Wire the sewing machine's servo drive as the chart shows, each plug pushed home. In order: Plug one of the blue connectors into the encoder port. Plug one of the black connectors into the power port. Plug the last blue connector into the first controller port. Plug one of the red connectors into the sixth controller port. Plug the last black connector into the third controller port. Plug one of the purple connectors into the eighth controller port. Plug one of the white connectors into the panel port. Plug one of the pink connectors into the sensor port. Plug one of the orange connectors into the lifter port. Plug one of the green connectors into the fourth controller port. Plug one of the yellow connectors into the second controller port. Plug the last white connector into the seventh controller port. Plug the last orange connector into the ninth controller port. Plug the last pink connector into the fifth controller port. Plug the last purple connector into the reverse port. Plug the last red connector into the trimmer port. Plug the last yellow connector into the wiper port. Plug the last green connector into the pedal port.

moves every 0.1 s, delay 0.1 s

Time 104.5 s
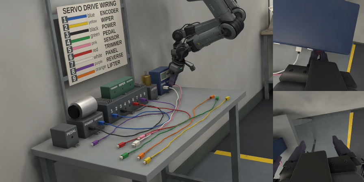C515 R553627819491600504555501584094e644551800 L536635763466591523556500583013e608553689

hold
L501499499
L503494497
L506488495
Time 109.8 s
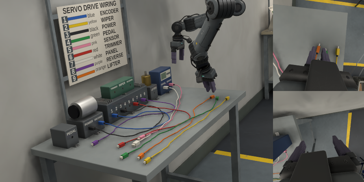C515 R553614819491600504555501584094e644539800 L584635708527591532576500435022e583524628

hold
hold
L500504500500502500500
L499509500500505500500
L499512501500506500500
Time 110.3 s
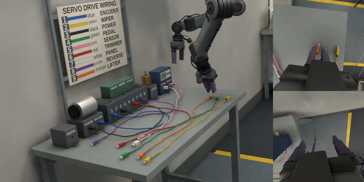C515 R553614819492600504555501584094e644539800 L584636708528591531575500434022e583524629

L500514500500505500500
L500513499
L500509500
L500505500
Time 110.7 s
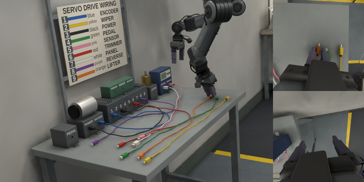C515 R553614819492600504555501584094e644539800 L583642708530591530570500429022e581528632

hold
hold
L500499500500500500478
hold
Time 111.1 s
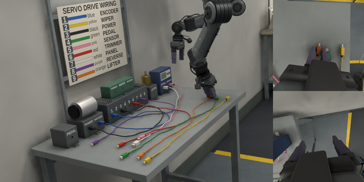C515 R553614819492600504555501584094e644539800 L583643708530591530570500429022e581529633

L500500500
hold
hold
hold
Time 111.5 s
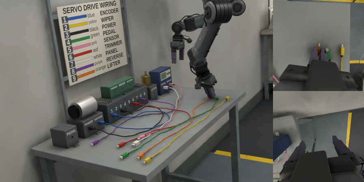C515 R553614819492600504555501584094e644539800 L584643708530591530570500429011e581529633

hold
hold
L499492500
L498484501500499500500
L497477501500495500500
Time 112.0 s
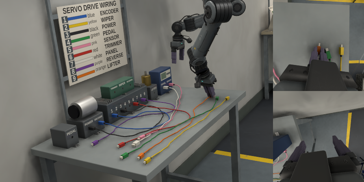C515 R553614819492600504555501584094e644539800 L583641708530591530570500429011e581528632

L496473502500489500500
L493472503500485500500
L488474504500483500500
L483479505500482500500
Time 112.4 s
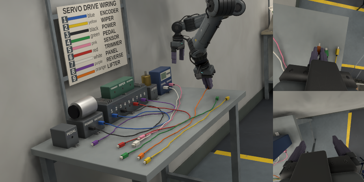C515 R553614819492600504555501584094e644539800 L580629709524591534582500443011e583521626

L479484506500482500500
L477489507500482500500e509495499
L476494507500482500500
L477497507501482500500
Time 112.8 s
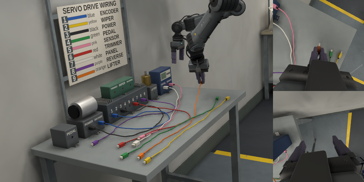C515 R553614819491600504555501584094e644539800 L571622711514591539595499468011e586517624

L476498506501482500500
L476499505500482500500
L477501506499482501500
L477501506500482501500
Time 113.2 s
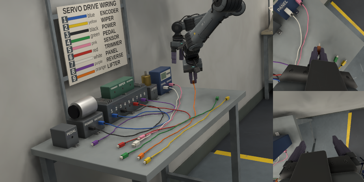C515 R553614819491600504555501584094e644539800 L560622713502591542600500496011e589517625

L477501506500482500500
L477502505500482500500
L477503506500482500500
L477503506500482500500
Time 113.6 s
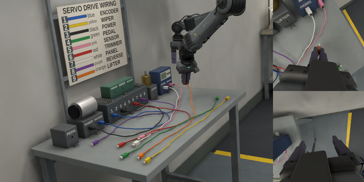C515 R553614819491600504555501584094e644539800 L549623715490591541597500524011e594520630

L477503506500482500500
L477504506500482501500
L477505507500482501500
L476507508500482500500
